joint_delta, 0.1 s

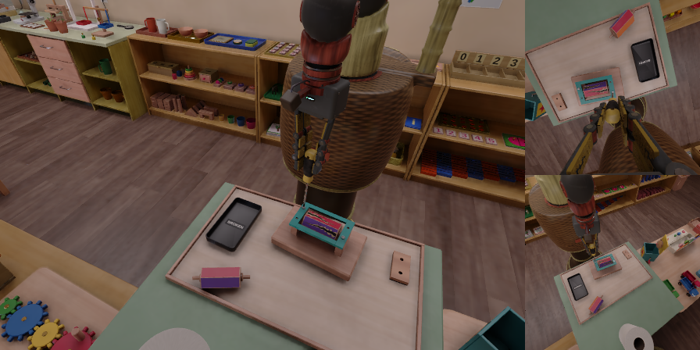R joints -5 -5 41 120 0 23 -162, 381 31 937, 0 0 -100, -23 -97 0, 24. Torso joints 272. Camera 853 170 1312, -67 -36 -65, -47 88 0

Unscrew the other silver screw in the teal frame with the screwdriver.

R495501492494499514578491
